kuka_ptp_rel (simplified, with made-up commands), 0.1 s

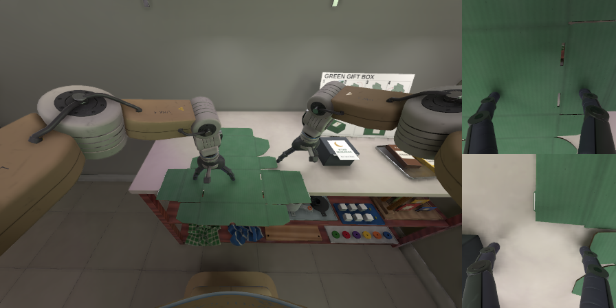R joints 98 16 -116 54 -68 9 42, 552 -282 827, 17 -6 -98, 3 100 -6, 126, tips 0 -75 146, 0 77 146. L joints 97 -5 -112 65 -69 7 70, 469 66 815, 13 0 -99, 2 100 0, 126, tips 0 76 146, 0 -75 146. Torso joints 443. Base. Head 0 45. Camera 107 -2 1314, 70 0 -71, 0 -100 0

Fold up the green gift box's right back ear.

R: PTP_REL {A1 0.05, A2 1.41, A3 1.20, A4 0.30, A5 0.97, A6 1.46, A7 -0.89}
R: SET_index({index_x 0.0, index_y -1.7, index_z 0.2})
L: GRIP(119.5)
L: SET_index({index_x 0.0, index_y 0.9, index_z 0.3})
